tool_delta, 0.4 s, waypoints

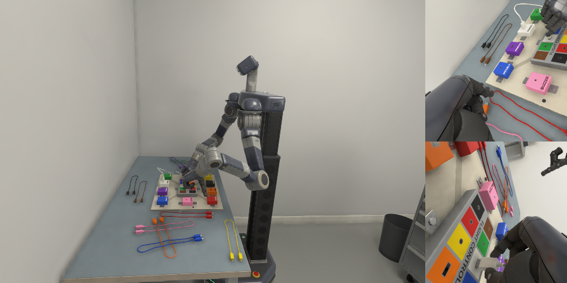R -141 619 1275, -58 80 -15, 11 -10 -99, 4, tips 14 33 123, 16 61 125, 7 45 63, -10 43 56, -22 42 51. L -57 520 971, 7 99 12, 87 0 -49, 71, tips 15 12 123, 15 -104 124, 6 -44 74, -10 -40 66, -22 -39 60. Base. Camera 1485, 1 27 96, 100 -5 0

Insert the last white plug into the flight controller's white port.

R501500502508500496496t503516495i502484494m500500501r500499500l501499500 L499500500500500500501t500500500i501498500m500500500r500500500l500500500 B500501500
